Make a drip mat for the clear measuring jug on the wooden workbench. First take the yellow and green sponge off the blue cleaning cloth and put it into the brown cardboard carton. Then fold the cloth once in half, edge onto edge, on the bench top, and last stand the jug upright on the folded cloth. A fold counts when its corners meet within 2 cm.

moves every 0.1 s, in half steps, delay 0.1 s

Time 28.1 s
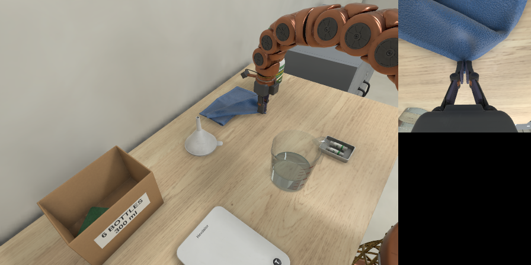C544 R548649433500600500571500570004e575556389

R500500500498502500490
hold
R500500502500500500500
hold
R500500500
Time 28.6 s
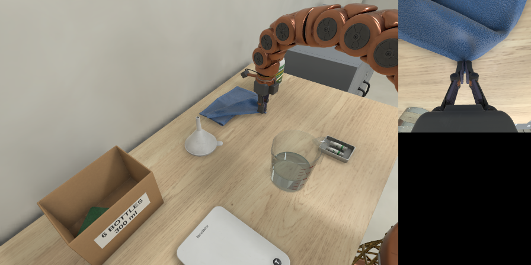C544 R548648434500600500572500570003e575557389

hold
R498494502500502500500
R495482507500504500500
R491466517500510500500
R486452530500516500500
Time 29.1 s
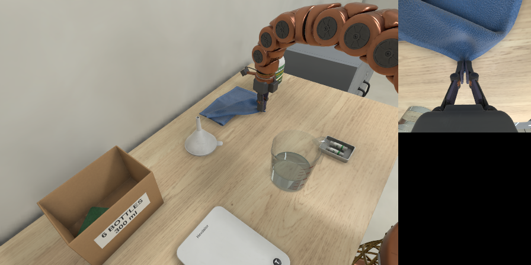C544 R547645435500600500574500567003e575556389

R478450545502522500500
R473456558506530503500
R468474565509536506500
R467492571516538511500
R464516575519540516500
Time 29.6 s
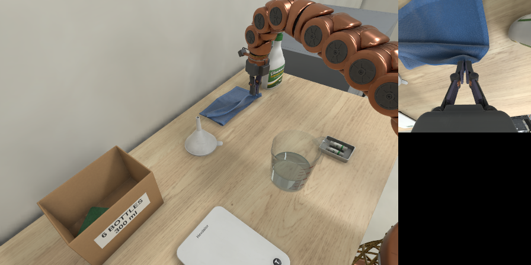C544 R540635450496600506589500545003e569564394

R466530573523540520500
R466536573524538523500
R469532568524536523500e499526506
R471528558522532522500e498518502
R480516545519526520500e499510494
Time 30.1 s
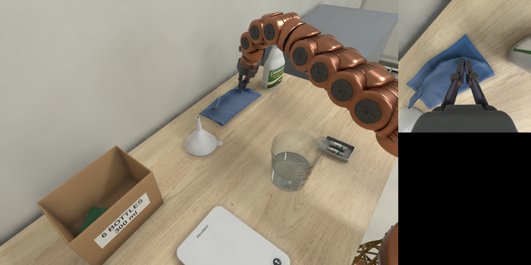C544 R532642467484595527598512515003e568576397

R487506528512516514500e502502498
R496500513507508507500
R499500504
hold
hold
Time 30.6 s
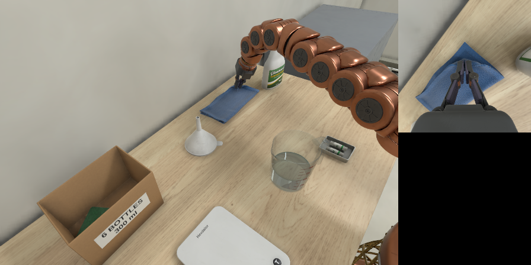C544 R530643471480592534598518509003e568576397

hold
hold
R500502500
hold
hold
